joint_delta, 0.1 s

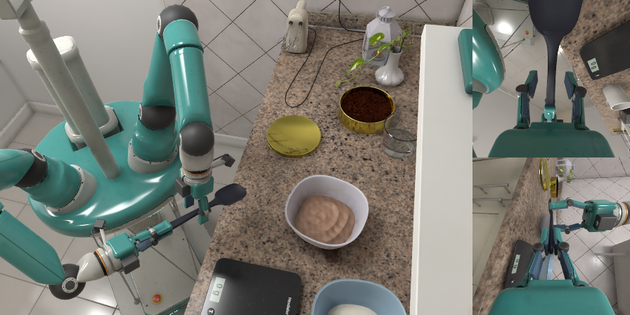R joints -8 37 109 68 66 -48, 439 69 153, -16 96 -21, -3 21 98, 7. L joints -11 11 110 -10 59 -65, 424 156 144, 4 -21 -98, 99 17 0, 50. Torso joints 547. Camera 960 66 989, -58 23 -78, 47 88 -9

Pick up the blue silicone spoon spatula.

R500500501501501499494 L498492490502519498540
